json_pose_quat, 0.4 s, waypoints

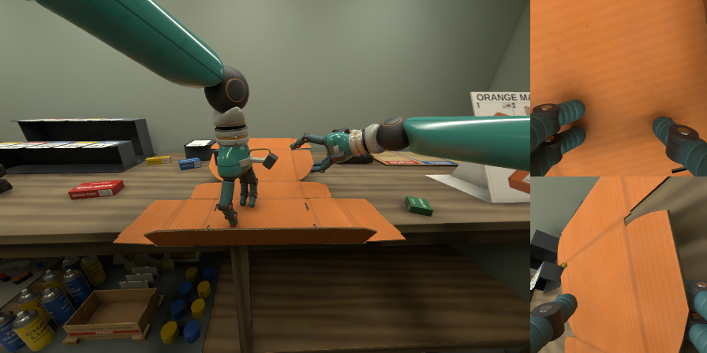R 720 -138 907, 60 71 -37, 19 -58 -79, 67, tips 0 -42 145, 12 43 146, -12 41 146. L 533 36 841, 3 -4 -100, -93 35 -4, 53, tips 0 36 146, 12 -34 147, -12 -34 146. Base. Head -2 23. Camera 199 -4 1056, 92 -4 -38, -4 -100 0
{"right": {"position": [0.720, -0.138, 0.907], "rotation": [0.455, -0.825, 0.063, -0.328], "gripper": 0.067, "thumb": [0.000, -0.042, 0.145], "index": [0.012, 0.043, 0.146], "middle": [-0.012, 0.041, 0.146]}, "left": {"position": [0.533, 0.036, 0.841], "rotation": [0.001, -0.569, 0.822, -0.026], "gripper": 0.053, "thumb": [0.000, 0.036, 0.146], "index": [0.012, -0.034, 0.147], "middle": [-0.012, -0.034, 0.146]}, "base": [0.000, 0.000, 0.000], "head": [-0.041, 0.393]}

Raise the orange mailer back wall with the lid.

{"right": {"position": [0.691, -0.136, 0.923], "rotation": [0.434, -0.828, -0.090, -0.343], "gripper": 0.065, "index": [0.012, 0.039, 0.146], "middle": [-0.012, 0.039, 0.146]}, "left": {"position": [0.532, 0.036, 0.831], "rotation": [0.002, -0.570, 0.821, -0.033], "gripper": 0.054, "thumb": [0.000, 0.037, 0.147], "index": [0.012, -0.035, 0.147], "middle": [-0.012, -0.034, 0.147]}}
